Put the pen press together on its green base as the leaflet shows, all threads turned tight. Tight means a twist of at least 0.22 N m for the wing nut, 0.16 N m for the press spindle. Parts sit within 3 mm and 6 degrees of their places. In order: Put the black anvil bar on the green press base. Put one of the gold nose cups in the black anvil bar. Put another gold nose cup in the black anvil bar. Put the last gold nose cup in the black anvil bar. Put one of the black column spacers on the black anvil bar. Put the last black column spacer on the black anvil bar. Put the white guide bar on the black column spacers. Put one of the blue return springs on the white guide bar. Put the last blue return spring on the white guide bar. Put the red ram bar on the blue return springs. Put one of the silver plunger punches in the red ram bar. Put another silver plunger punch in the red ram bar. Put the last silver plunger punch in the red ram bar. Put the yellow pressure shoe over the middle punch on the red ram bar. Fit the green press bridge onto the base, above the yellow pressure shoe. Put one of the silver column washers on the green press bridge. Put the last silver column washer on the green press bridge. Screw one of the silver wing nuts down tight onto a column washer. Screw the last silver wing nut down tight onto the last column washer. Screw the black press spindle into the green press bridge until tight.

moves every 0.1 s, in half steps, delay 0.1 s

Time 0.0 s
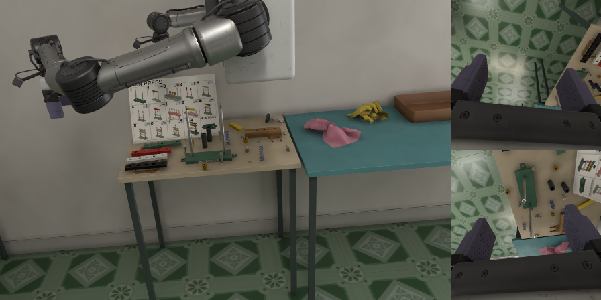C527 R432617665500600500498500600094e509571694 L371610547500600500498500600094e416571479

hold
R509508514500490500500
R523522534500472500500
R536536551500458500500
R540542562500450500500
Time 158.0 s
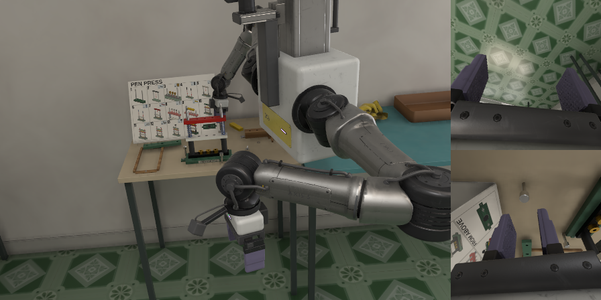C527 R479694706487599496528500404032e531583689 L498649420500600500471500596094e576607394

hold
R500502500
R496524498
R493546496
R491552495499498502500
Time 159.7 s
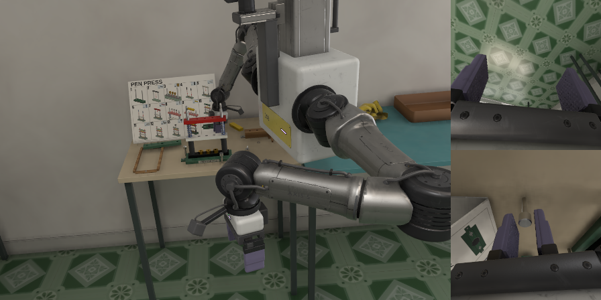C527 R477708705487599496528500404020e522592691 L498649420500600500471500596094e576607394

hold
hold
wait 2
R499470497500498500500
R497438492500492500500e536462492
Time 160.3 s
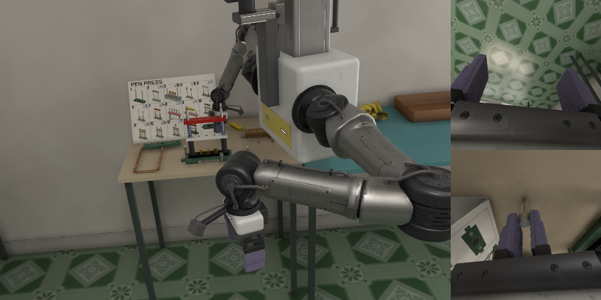C527 R477708705487599496528500404014e522592691 L498649420500600500471500596094e576607394

R496422473500476500500e545454488
R489422451500458500500e541456486
R485424438500450500500
R483424437498446499500
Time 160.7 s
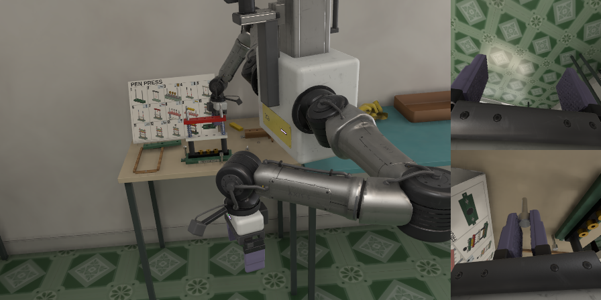C527 R476691698488599494548501412014e531580688 L498649420500600500471500596094e576608394

R485426438498446499500
R485426438498446499500
R486424436498446499500
R486424436498446499500
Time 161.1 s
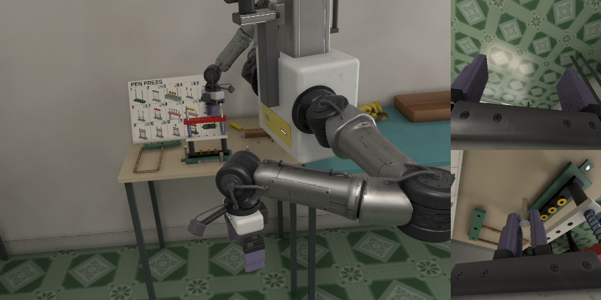C527 R472675685491599490578500438014e537573685 L498649420500600500471500596094e576608394

R486428436498446499500e521486491
R484432435497446501500
R483438434499446502500
R483448434500448500500
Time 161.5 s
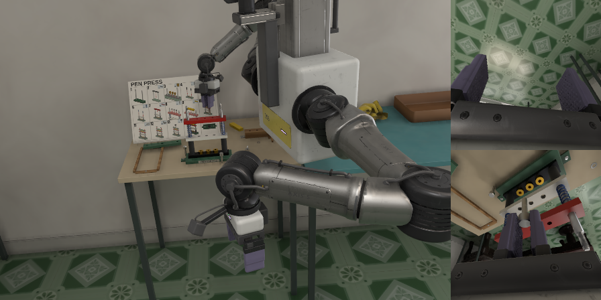C527 R469660671496599487596500473014e540570683 L498649420500600500471500596094e576608394

R486472441498458499500
R489498451498468499500
R493516471500482500500
R497522489500494500500
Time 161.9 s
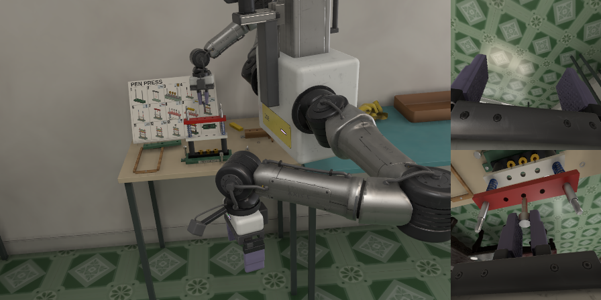C527 R467655660500599486600500501014e536572684 L498649420500600500471500596094e576608394

R500516500
hold
hold
hold
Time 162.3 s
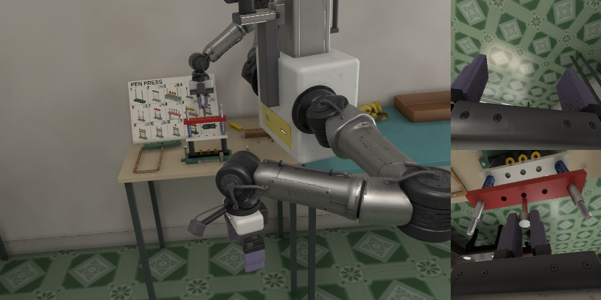C527 R466658659500599486600500502014e535572684 L498649420500600500471500596094e576608394

R500502500
R498504499
R498508499
R498510499
R500510500
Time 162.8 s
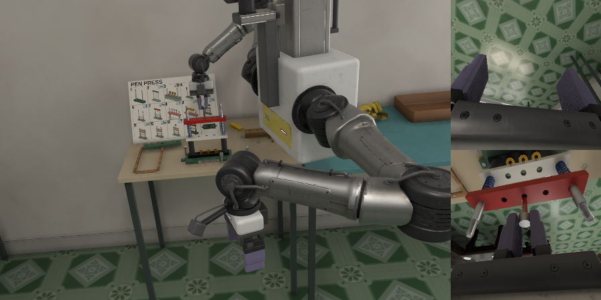C527 R466659659500599486600500502014e534572685 L498649420500600500471500596094e576608394

R500508500
R500508500
R500508500
R500508500
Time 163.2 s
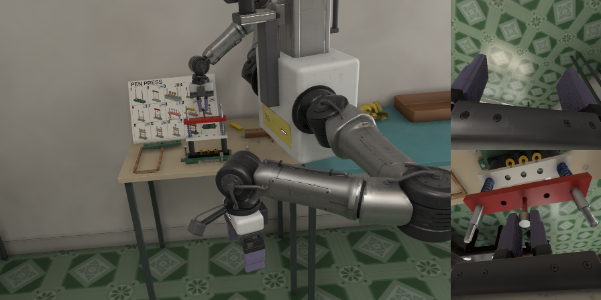C527 R466662659500599486600500502014e533573685 L498649420500600500471500596094e576608394

hold
hold
hold
R500510500
R500520500
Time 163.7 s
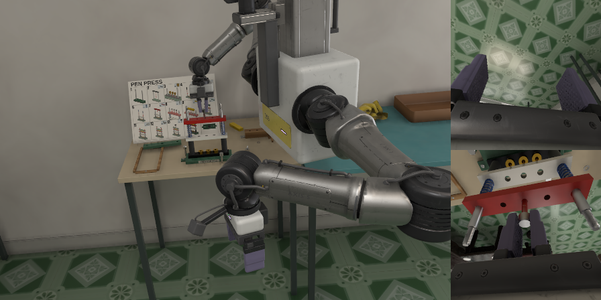C527 R466663659500599486600500502014e532574685 L498649420500600500471500596094e576608394

R500524500
R500524500
R499522502
R500520500
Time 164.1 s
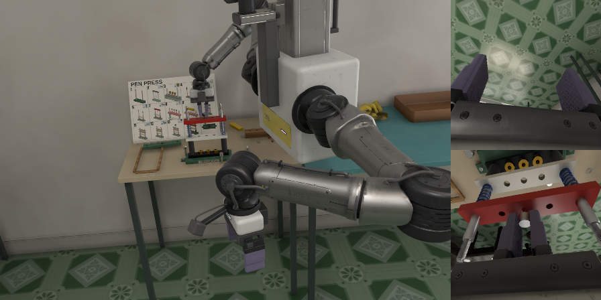C527 R466668659500599486600500502014e530575686 L498649420500600500471500596094e576608394

R500512500
R500504500
hold
hold
R500500500498500499511
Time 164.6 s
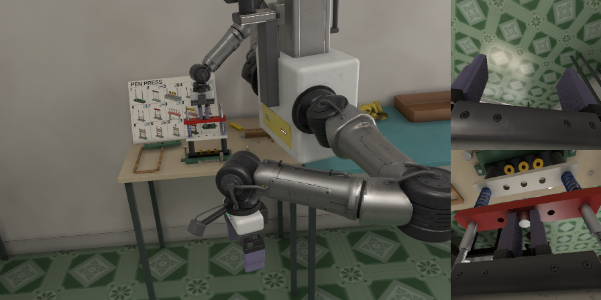C527 R466670659500599486600500502014e529576687 L498649420500600500471500596094e576608394

hold
hold
hold
hold
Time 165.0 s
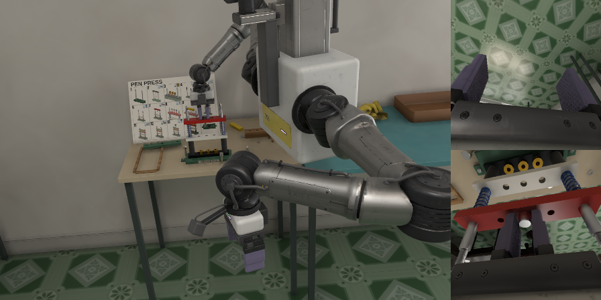C527 R466670659501599486600500502023e529576687 L498649420500600500471500596094e576608394

hold
R496486507
R491462518e520496497
R476464542496500500500e515506501
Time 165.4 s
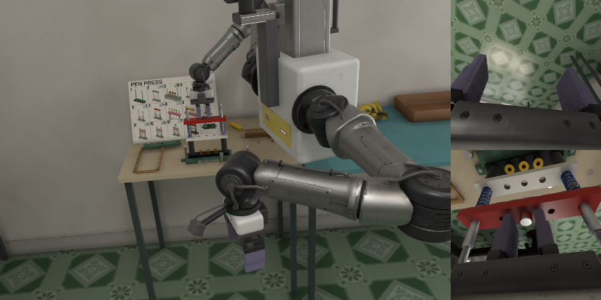C527 R465666661501599486600500502025e531575686 L498648420500600500471500596094e576608394

R458494566491500500500e488528510
R444522581488500501507
R439530585488500501500
R440536584487500500500
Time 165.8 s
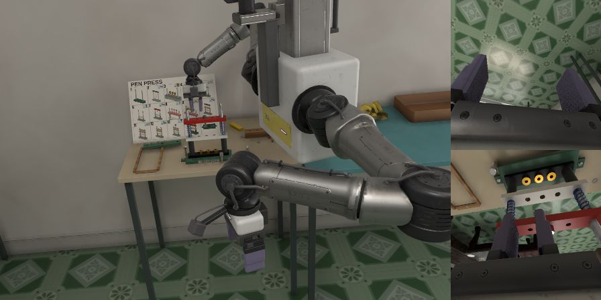C527 R456667674500598479600500502025e528580688 L498649420500600500471500596094e576608394

R438542578487500500500
R440556554485500499500
R449576516482500500500
R464586474484500501500
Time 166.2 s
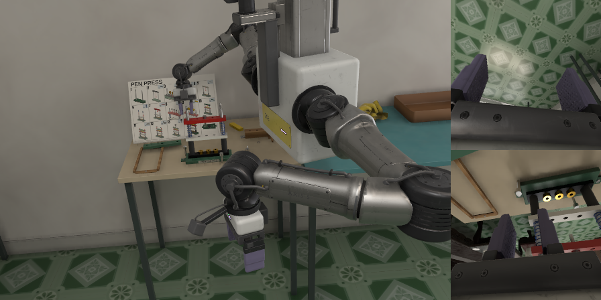C527 R443679688501594466600499502032e512595691 L498649420500600500471500596094e576608394

R482580443486500501500
R496562439488500501500
R501544451
R500524470498500499500
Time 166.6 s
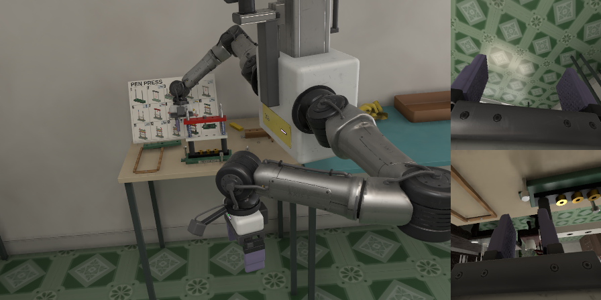C527 R440693677501591458600500502032e504601690 L498649420500600500471500596094e576608394

R500510487498500499500
hold
hold
hold
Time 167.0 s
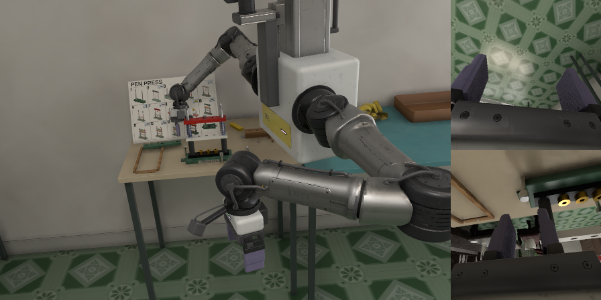C527 R440694675501591458600500502032e504602690 L498649420500600500471500596094e576608394

R500522491
R499542484
R500548479
R500540482
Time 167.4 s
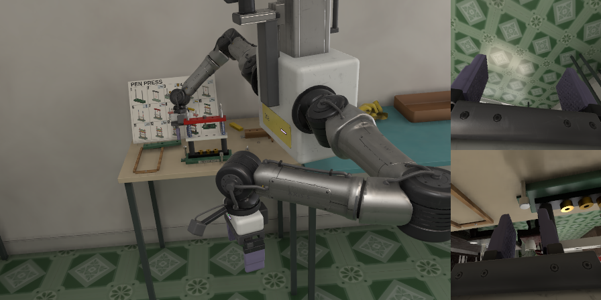C527 R440700673501591458600500502032e501603690 L498649420500600500471500596094e576608394

R499532484
R501526489
R501516494
hold
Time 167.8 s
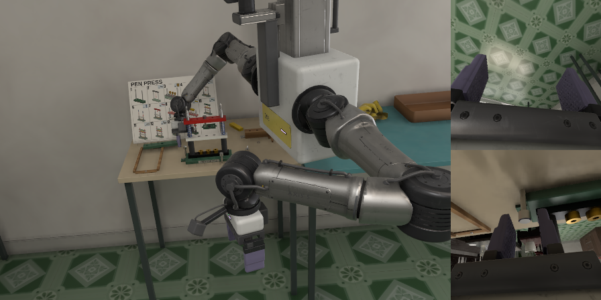C527 R440706670501591458600500502032e498606689 L498649420500600500471500596094e576608394

hold
R500498500500500500468
hold
hold
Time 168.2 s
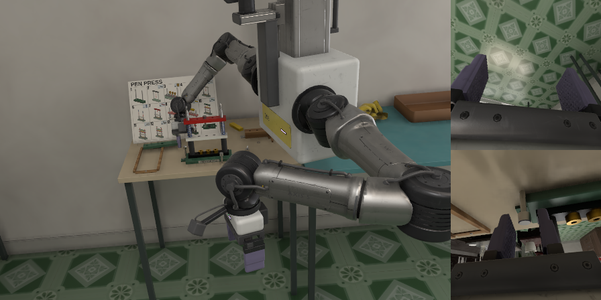C527 R440707670501591458600500502032e497607689 L498649420500600500471500596094e576608394

hold
hold
hold
hold
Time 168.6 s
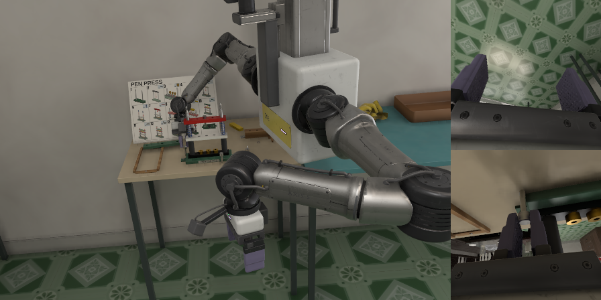C527 R440707670501591458600500502014e497607689 L498649420500600500471500596094e576608394

hold
R500482500
R500464500
R499462502
R499472502
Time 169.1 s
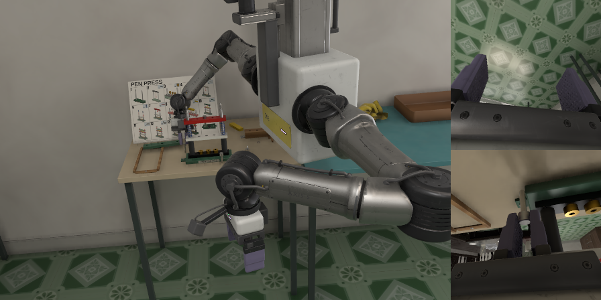C527 R440701670501591458600500502014e500604690 L498649420500600500471500596094e576608394

R500484500
hold
hold
R500500500
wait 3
R499502497
hold
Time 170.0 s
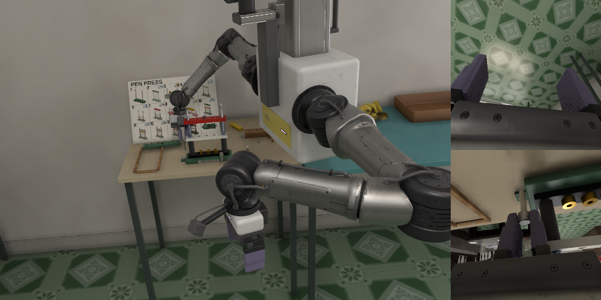C527 R440699670501591458600500502014e501603690 L498649420500600500471500596094e576608394

hold
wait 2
L500498500
Re502500501 L500494500e500494500
L500490500e500488500
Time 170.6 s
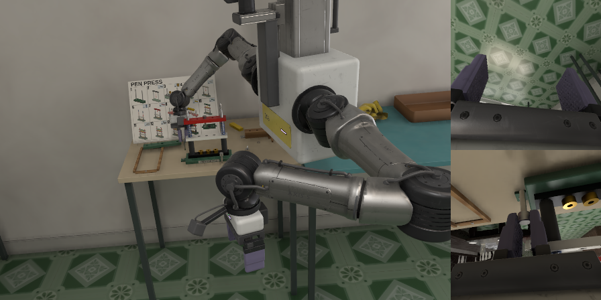C527 R440699669501591458600500502014e501603690 L498648420500600500471500596094e576608394

Re494492499 L500486500e500484500
R500502500e490490497 L500482500e500482500
Re488488498 L500478500e500478500
Re486486497 L500474500e500472500
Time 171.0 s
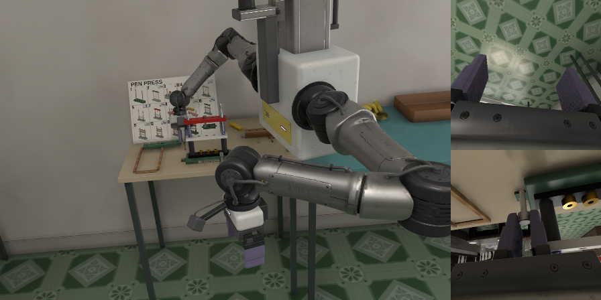C527 R440699669501591458600499502014e500602690 L498645420500600500471500596094e576604394

Re484484496 L500470500e500468500
Re482482495 L500466500e500466500
Re480482494 L500464500e500464500
R500502500e479480493 L500462500e500462500
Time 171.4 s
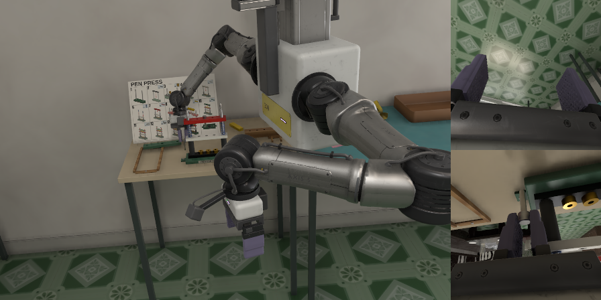C527 R440699670501591458600500502014e496598689 L498638420500600500471500596094e576596394

Re477480492 L500460500e500460500
Re478480491 L500458500e500458500
Re480480492 L500456500e500458500
Re478482491 L500454500e500458500
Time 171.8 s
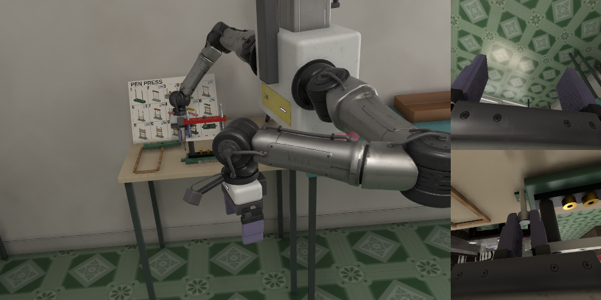C527 R440700669501590457600500502014e491594687 L498629420500600500471500596094e576587394

Re479482489 L500454500e500458500
Re479482489 L500454500e500458500
Re481486490 L500454500e498458499
Re481486488 L500454500e498458499
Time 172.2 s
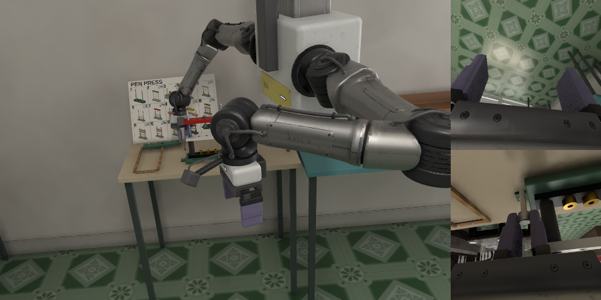C527 R440700670501590457600500502014e486591684 L498619420500600500471500596094e576578394

Re481486488 L500458500e500458500
R500498500e482488486 L500460500e500458500
Re482488486 L500458500e500458500
Re483490484 L500460500e500458500
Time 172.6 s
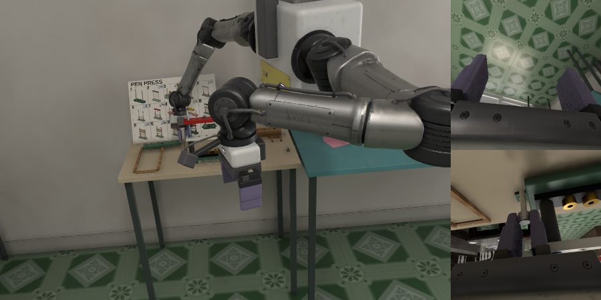C527 R440699669501590457600500502014e482588681 L498610420500600500471500596094e576569394

Re484492483 L500462500e500458500
Re486494484 L500466500e500458500
Re489494483 L500470500e500460500
Re491496486 L500472500e500468500
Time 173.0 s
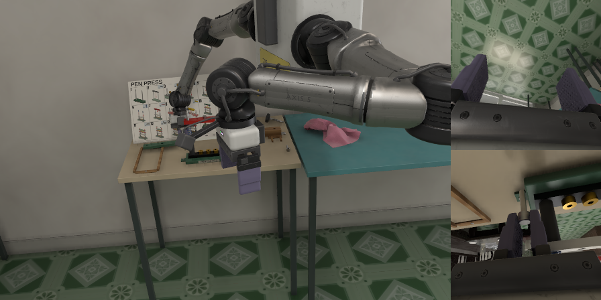C527 R440699670501590457600500502014e480587679 L498603420500600500471500596094e576563394

Re494496490 L500476500e500474500
Re496496491 L500480500e500480500
L500482500e500484500
R500498500 L500488500e500488500
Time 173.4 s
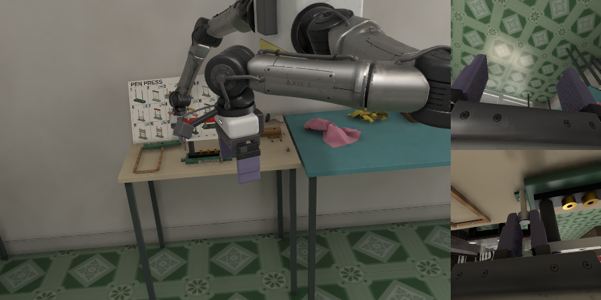C527 R440699669501591458600500502014e478587676 L498598420500600500471500596094e576557394

R500498500 L500492500e500492500
hold
hold
hold
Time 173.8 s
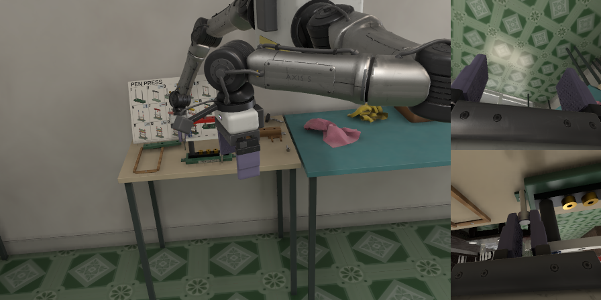C527 R440699669501591458600500502014e478586675 L498596420500600500471500596094e576555394

R501468514
R505436530
R507412538
R512402529
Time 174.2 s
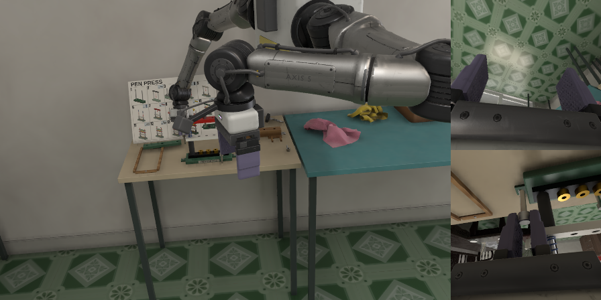C527 R441688674501591458600500502014e481577680 L498596420500600500471500596094e576555394

R514398512
R517396502
R517396489
R521398477
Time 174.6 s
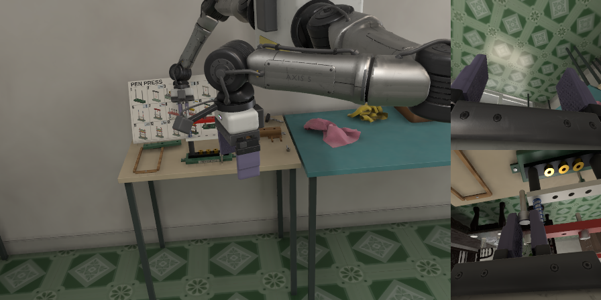C527 R445666675501591458600500502014e493559688 L498596420500600500471500596094e576555394

R524402463
R529410454499500502500
R540438446
R549470442e537470503
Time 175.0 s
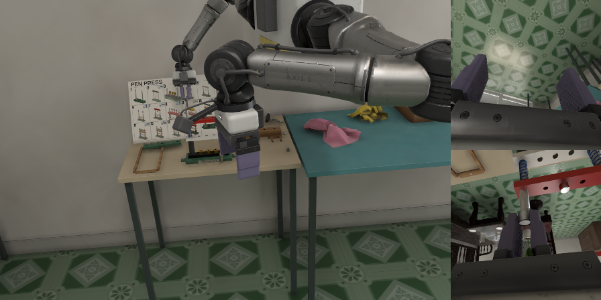C527 R450649668500591458600501502014e503548690 L498596420500600500471500596094e576555394

R545514454
R534544470
R518550487
R506536497
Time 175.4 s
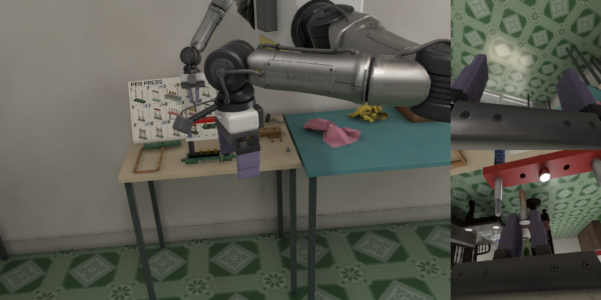C527 R458654659500591458600501502014e506547691 L498596420500600500471500596094e576555394

R499518502
hold
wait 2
R502502501
R500504500
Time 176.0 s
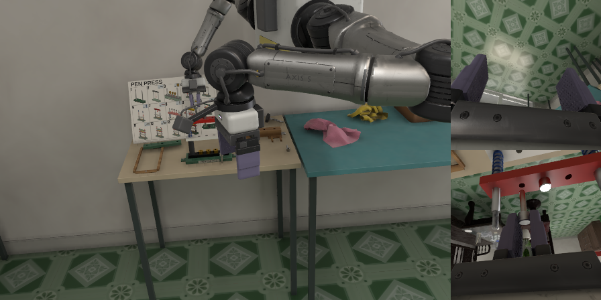C527 R458657659500591458600501502014e504548690 L498596420500600500471500596094e576555394

R500508500
R500510500
R500510500
R500508500
